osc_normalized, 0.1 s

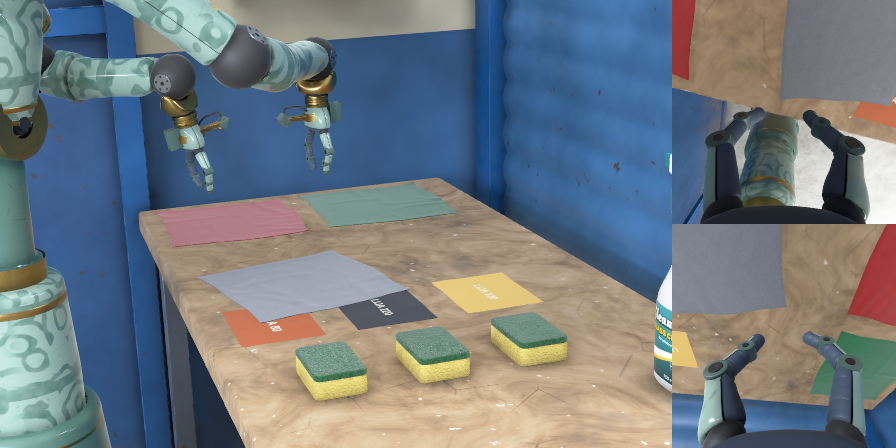R 411 -302 1008, -1 0 -100, 54 84 0, 30, tips 0 -21 96, 0 20 96. L 243 -194 1009, 17 -11 -98, -54 -84 0, 30, tips 0 21 96, 0 -20 97. Camera -1115 -1172 1417, 84 46 -28, 47 -88 -4

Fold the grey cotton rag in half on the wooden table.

[-0.005, -0.004, -0.075, 0.000, 0.000, 0.000, 0.27, 0.000, 0.000, 0.000, 0.000, 0.000, 0.000, -0.002, 0.002, -0.074, 0.000, 0.000, 0.000, 0.28, 0.000, 0.000, 0.000, 0.000, 0.000, 0.000]
